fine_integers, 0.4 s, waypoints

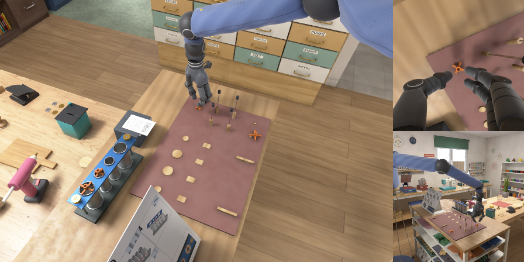R 924 -456 74, -7 -2 -100, -99 14 6, 26, tips 0 -25 177, 15 23 178, -15 24 178. Base. Camera 366 212 909, 41 -49 -77, -75 -66 2
92390,-45645,7415,20171,-23228,-431,2608,0,-2518,17655,1517,2320,17772,-1517,2360,17796,0,0,0

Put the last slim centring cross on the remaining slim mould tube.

92322,-45569,4223,20212,-23270,-340,2583,0,-2526,17652,1517,2245,17761,-1517,2323,17786,-3,-2,0
